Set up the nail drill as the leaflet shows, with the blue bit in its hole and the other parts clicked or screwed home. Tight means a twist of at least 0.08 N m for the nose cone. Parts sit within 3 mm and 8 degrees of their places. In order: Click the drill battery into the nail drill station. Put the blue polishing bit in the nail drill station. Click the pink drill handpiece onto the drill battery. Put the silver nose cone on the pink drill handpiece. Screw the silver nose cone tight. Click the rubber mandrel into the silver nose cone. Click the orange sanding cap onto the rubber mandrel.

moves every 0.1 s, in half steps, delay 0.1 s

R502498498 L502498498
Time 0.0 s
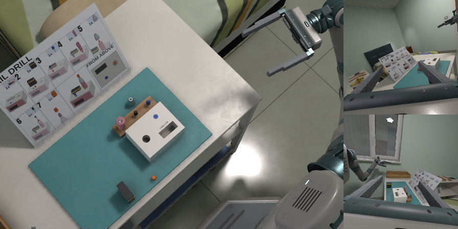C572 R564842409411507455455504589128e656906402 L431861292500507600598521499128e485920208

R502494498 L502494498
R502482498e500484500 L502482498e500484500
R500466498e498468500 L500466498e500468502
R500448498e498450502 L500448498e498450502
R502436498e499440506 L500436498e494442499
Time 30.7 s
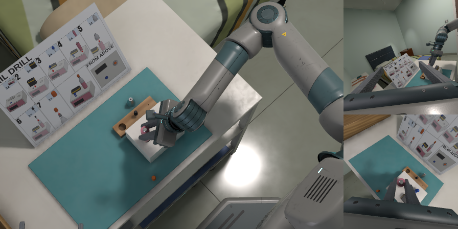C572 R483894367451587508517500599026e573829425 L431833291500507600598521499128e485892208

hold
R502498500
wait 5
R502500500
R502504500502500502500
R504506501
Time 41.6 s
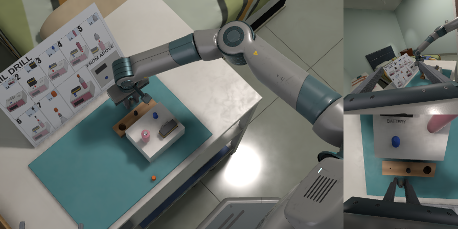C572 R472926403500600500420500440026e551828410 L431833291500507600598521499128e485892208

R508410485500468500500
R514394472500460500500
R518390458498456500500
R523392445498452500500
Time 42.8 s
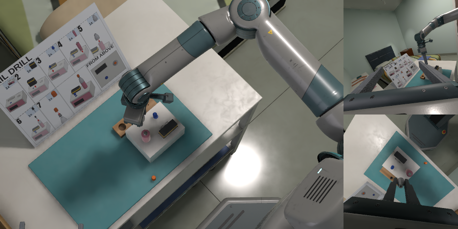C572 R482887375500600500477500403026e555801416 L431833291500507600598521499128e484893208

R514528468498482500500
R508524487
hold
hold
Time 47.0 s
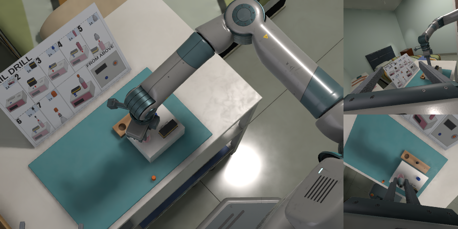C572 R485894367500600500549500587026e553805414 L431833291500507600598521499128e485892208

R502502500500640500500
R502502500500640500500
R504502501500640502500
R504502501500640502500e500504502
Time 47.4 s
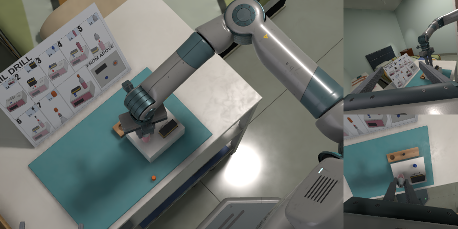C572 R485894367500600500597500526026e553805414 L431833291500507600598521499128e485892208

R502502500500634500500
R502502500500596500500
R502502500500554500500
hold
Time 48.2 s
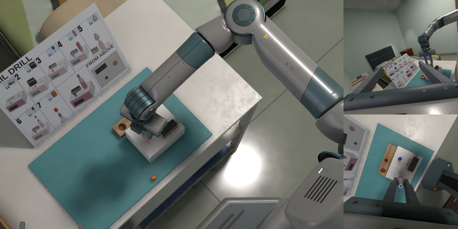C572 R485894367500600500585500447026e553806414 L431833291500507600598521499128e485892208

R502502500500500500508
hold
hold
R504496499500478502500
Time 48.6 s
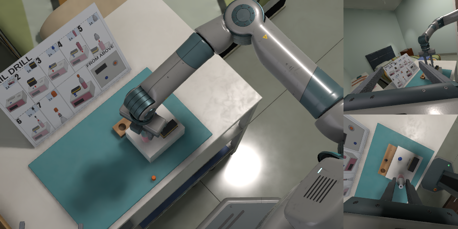C572 R485895367500600500585500447034e553806414 L431833291500507600598521499128e485892208

R504496501500436502500
R502496500500398500500
R502498500500376500500e496498499
R502498498500370500500
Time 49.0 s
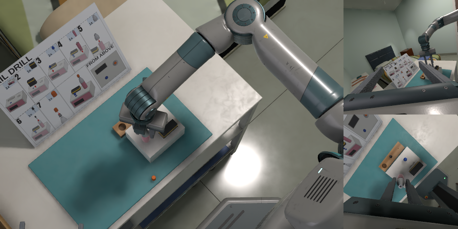C572 R485894367500600500598500482034e553806415 L431833291500507600598521499128e485892208

R502496500500366500500
R502496500500366500500
R502496500500366500500
R502498498500366500500
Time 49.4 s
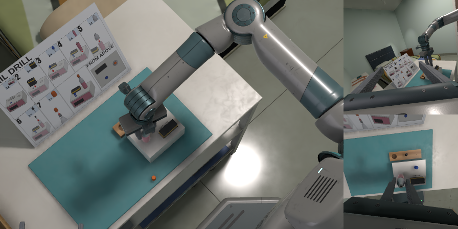C572 R485894367500600500584500555034e553806414 L431833291500507600598521499128e485892208

R502498498500366500500e500494498
R504498501500366500500
R504496501500366500500
R504498501500364500500
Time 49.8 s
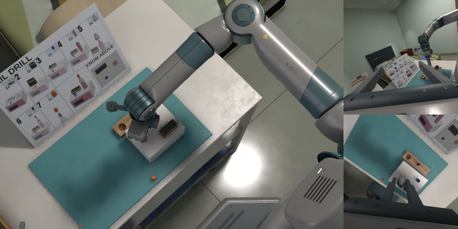C572 R485894367500600500522500598034e552805414 L431833291500507600598521499128e485893208

R504498501500364500500
R502500500500366500500
R502498500500366500500
R502498498500366500500e500498500
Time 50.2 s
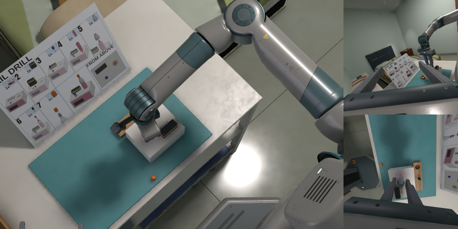C572 R485894367500600500447500585034e553805414 L431833291500507600598521499128e484893208

R502498498500366500500
R502498500500366500500
R504500501500366500500
R502498500500366500500
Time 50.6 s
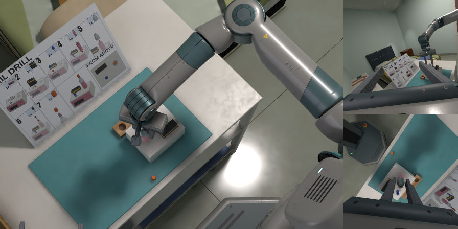C572 R485894367500600500403500524034e553805414 L431833291500507600598521499128e485892208

R502498500500364500500
R502498500500364500500
R502498500500366500500
R504498501500366500500e498494498
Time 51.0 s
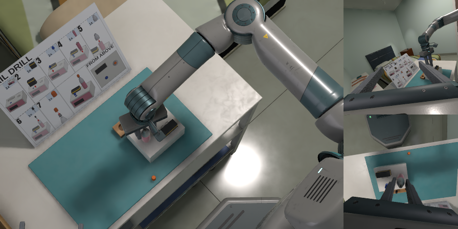C572 R485894367500600500414500449034e553806415 L431833291500507600598521499128e485892208

R502498500500366500500
R502498500500388500500
R504498499500430500500
hold
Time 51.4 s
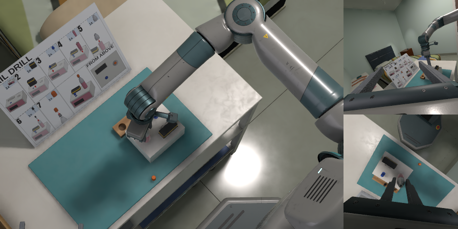C572 R485894367500600500468500405034e553805414 L431833291500507600598521499128e485892208

hold
R502498500
hold
R502498500502500500466
hold
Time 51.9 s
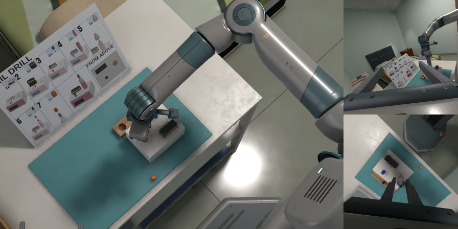C572 R485894367500600500475500403034e553805414 L431833291500507600598521499128e485892208

hold
R504498501500500500500
R504498501500524500500
R504498501500566500500
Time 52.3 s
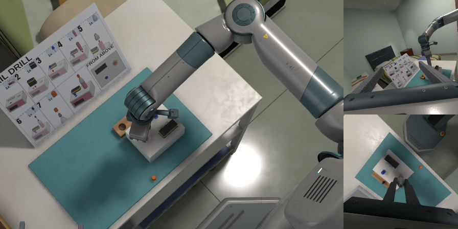C572 R485894367500600500476500403026e553805414 L431833291500507600598521499128e485892208

R504498501500606500500
R502498500500628500500
R502498500500636500500
R502498498500638500500e495500495
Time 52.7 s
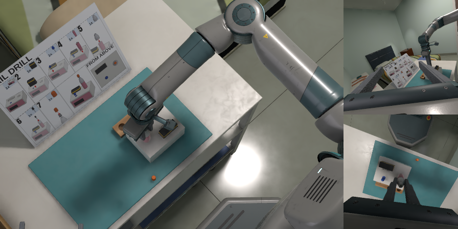C572 R485894367500600500433500426026e553805415 L431833291500507600598521499128e485892208

R502498498500640500500
R502498498500640500500
R502498498500640500500
R502498498500640500500
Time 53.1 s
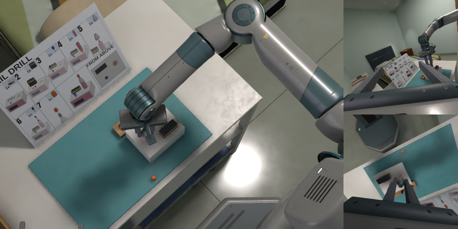C572 R485894367500600500400500496026e553805414 L431833291500507600598521499128e485892208

R502498498500640502500e500502500
R502498500500640502500
R502498500500640502500
R502498500500640502500e500498500
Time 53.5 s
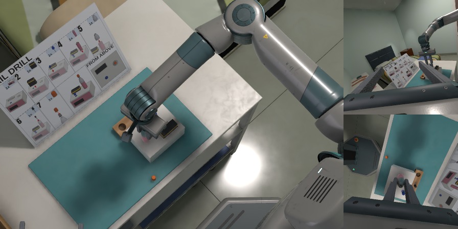C572 R485894367500600500428500569026e553806414 L431833291500507600598521499128e485892208

R502498500500640502500
R502498500500640502500
R502498500500640500500
R502498500500640500500
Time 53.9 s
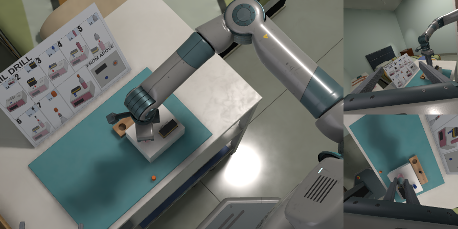C572 R485894367500600500500500600026e553805414 L431833291500507600598521499128e485892208

R502498500500640500500e498500500
R502498500500640502500
R502498500500640502500
R502498500500640500500
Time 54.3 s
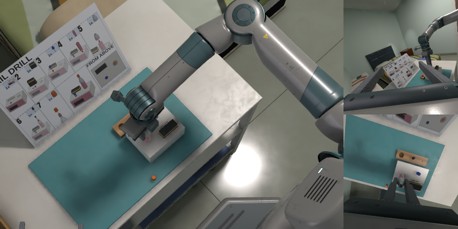C572 R485894367500600500572500570026e553806414 L431833291500507600598521499128e485892208

R502498500500640500500e496502499
R502498500500640500500
R502498500502616500500
R502498500502574500500
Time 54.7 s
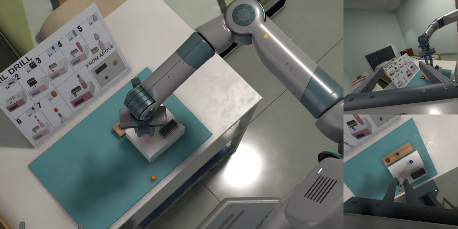C572 R485894367500600500600500496026e553806415 L431833291500507600598521499128e485892208

hold
hold
hold
hold
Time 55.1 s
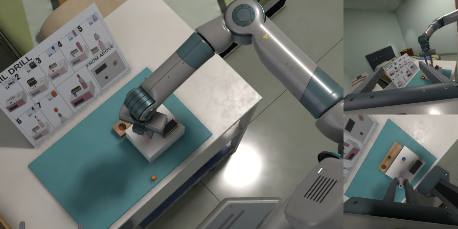C572 R485894367500600500594500465026e553806414 L431833291500507600598521499128e485892208

R502498500500500500510
R502498500500500500509
R504498501500492500500
R504498501500456500500
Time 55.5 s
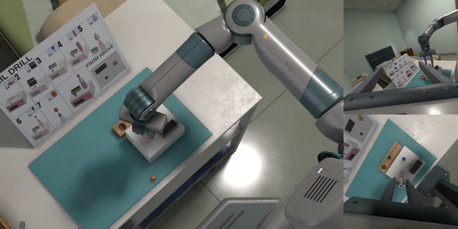C572 R485894367500600500594500465035e553806414 L431833291500507600598521499128e485892208

R504498501500416500500
R502498500500386500500e498498500
R502498500500372502500
R502498500500368502500
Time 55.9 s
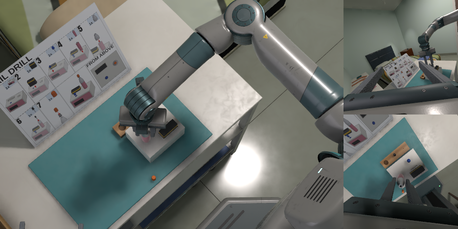C572 R485894367500600500600500502035e553806414 L431833291500507600598521499128e485892208

R502498500500366500500
R502498500500366500500
R502498498500364500500e496500499
R504498499500364500500
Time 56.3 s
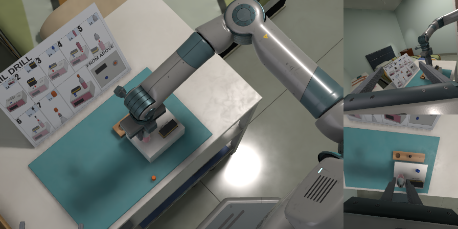C572 R485894367500600500571500570035e553806414 L431833291500507600598521499128e485892208

R504498499500366500500
R504498501500366500500
R502498500500366500500
R502498500500366500500e498500500
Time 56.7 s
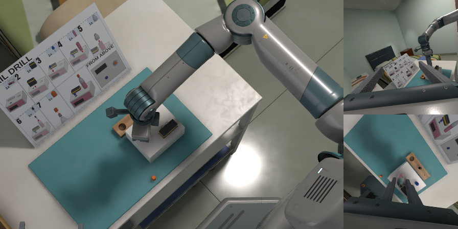C572 R485894367500600500501500600035e553806414 L431833291500507600598521499128e485892208

R502498500500366500500
R502498500500366500500
R502498500500364500500
R502498500500364500500e498496498
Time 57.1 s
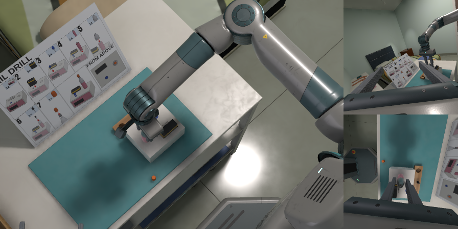C572 R485894367500600500431500573035e553806414 L431833291500507600598521499128e485892208

R504498501500366500500
R504498501500366500500
R504498499500366500500
R502500500500366500500
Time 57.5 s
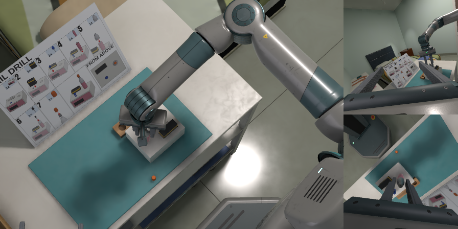C572 R485894367500600500400500504035e553805414 L431833291500507600598521499128e485892208

R502498500500366500500
R502498500500366500500
R502498500500364500500
R502498500500364500500
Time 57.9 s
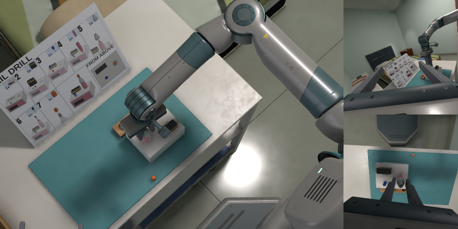C572 R485894367500600500426500433035e553806415 L431833291500507600598521499128e485892208

R502498500500372500500e494498497
R504498499500408500500
hold
hold
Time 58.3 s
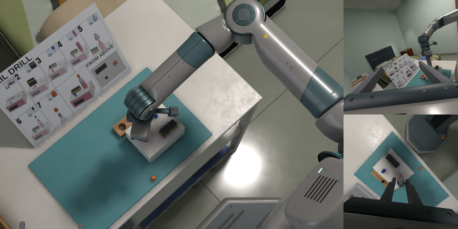C572 R485894367500600500488500401035e553805414 L431833291500507600598521499128e485892208

R502498500
hold
R502498500502500500465
hold
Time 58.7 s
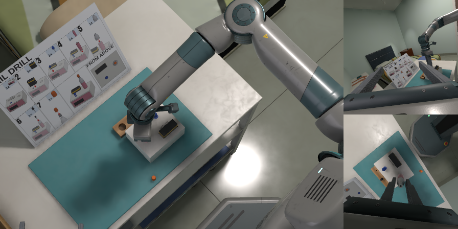C572 R485894367500600500496500400035e553805414 L431833291500507600598521499128e485892208

R504498501500500500500
hold
R504498501500508500500
R504498501500544500500
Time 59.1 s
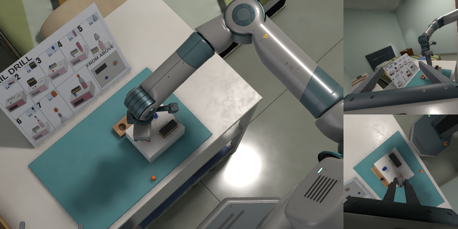C572 R485894367500600500496500400026e553805414 L431833291500507600598521499128e485892208

R504498501500588500500
R502498500500620500500
R502498500500634500500e496500498
R502498500500638500500
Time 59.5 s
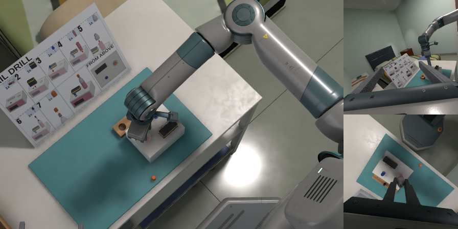C572 R485894367500600500458500409026e553806414 L431833291500507600598521499128e485892208

R502498498500638500500
R502498498500640500500
R502498498500640502500
R502498498500640502500e498500500
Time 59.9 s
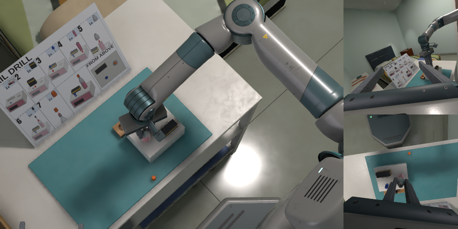C572 R485894367500600500406500466026e553806414 L431833291500507600598521499128e485892208

R502498498500640502500
R502498500500640500500
R502498500500640500500
R502498500500640502500e498500500
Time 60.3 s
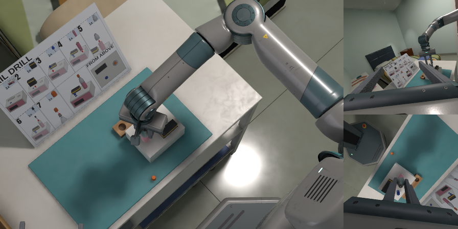C572 R485894367500600500410500544026e553806414 L431833291500507600598521499128e485892208

R502498500500640502500
R502498500500640502500
R502498500500640500500
R502498500500640500500
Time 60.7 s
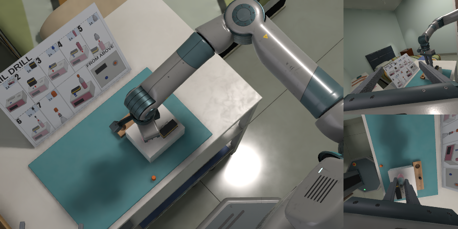C572 R485894367500600500470500595026e553806414 L431833291500507600598521499128e485892208

R502498500500640500500e498500500
R502498500502640502500
R502498500502640500500
R502498500500640500500
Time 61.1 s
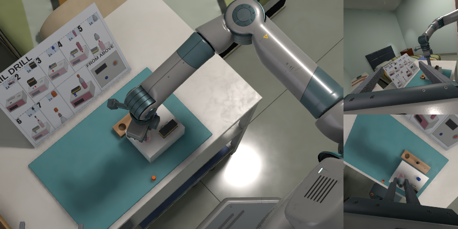C572 R485894367500600500548500588026e553806414 L431833291500507600598521499128e485892208

R502498500500640500500
R502498500500640500500e496500499
R502498500500632500500
R502498500500596500500
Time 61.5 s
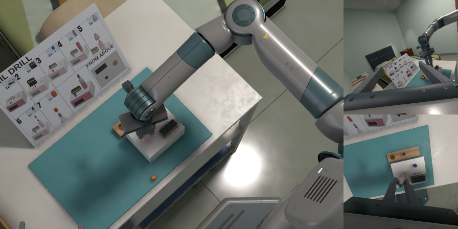C572 R485894367500600500596500527026e553806415 L431833291500507600598521499128e485892208

hold
hold
hold
hold
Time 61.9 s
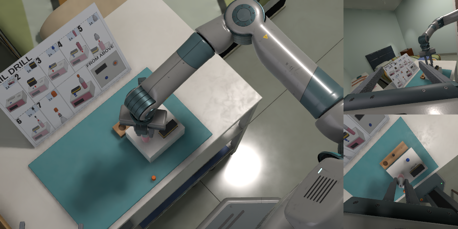C572 R485895367500600500599500485026e553806414 L431833291500507600598521499128e485892208

hold
R502498500500500500510
R502498500500500500508
hold
